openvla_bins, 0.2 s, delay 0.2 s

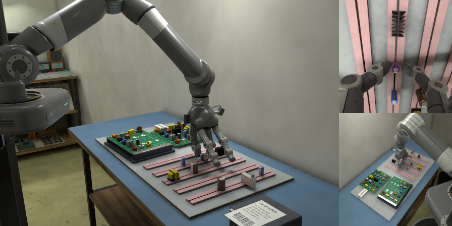R 114 142 1194, 5 97 23, 50 18 -85, 22, tips 0 -24 176, 30 125 157, 0 22 178, -30 124 157. Base. Camera 1301, -3 -96 -27

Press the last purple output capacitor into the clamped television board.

128 128 128 128 128 128 13 128 130 128 128 128 128 128 125 128 128 128 128 128 128 128
